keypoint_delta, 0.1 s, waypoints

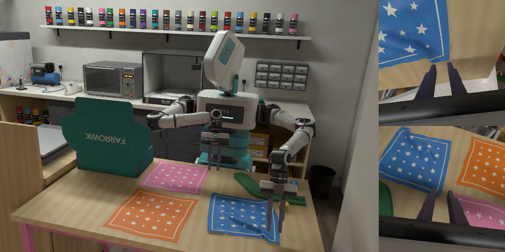R 137 627 1283, -4 79 -61, -100 -1 6, 28. L 336 692 935, -9 90 -43, 98 -1 -22, 28. Base. Camera 747, 1 32 95, 100 -4 0

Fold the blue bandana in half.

R499500499501500502501501502 L491471513506506509497505512 B500500500
